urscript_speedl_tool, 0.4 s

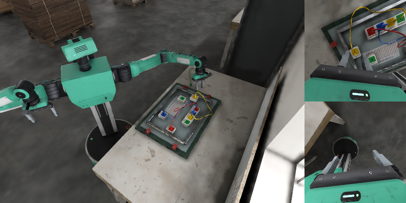R -632 753 623, 0 100 0, -93 0 -36, 110. L 337 904 1011, 8 98 -19, -93 1 -36, 38. Base. Camera 1053, -2 72 69, 100 3 0

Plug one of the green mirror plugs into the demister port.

speedl(in_tool([0.000, 0.000, 0.000, 0.00, 0.00, 0.00]), a=5) # right
rq_move(0) # right
speedl(in_tool([-0.055, -0.026, -0.025, 0.09, -0.27, -0.65]), a=5) # left
rq_move(167) # left
set_base([0.000, 0.000, 0.000])
